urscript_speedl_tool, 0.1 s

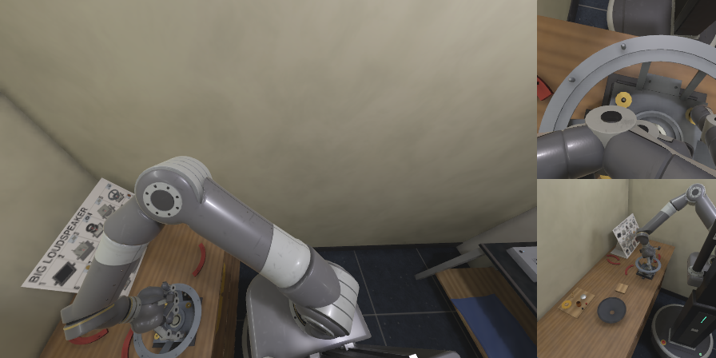R -309 776 80, 37 92 13, 20 5 -98, 23, tips 0 30 123, 30 -53 60, 0 76 181, -30 -54 58. Base. Camera 865, 0 75 66, 100 0 0

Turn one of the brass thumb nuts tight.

speedl(in_tool([0.016, -0.005, 0.013, 0.00, 0.00, 0.00]), a=5)
rq_move(207)
set_thumb([0.000, 0.009, 0.012])
set_index([0.000, 0.000, 0.000])
set_middle([0.000, 0.079, -0.027])
set_ring([0.000, 0.000, 0.000])
set_base([0.000, 0.000, 0.00])
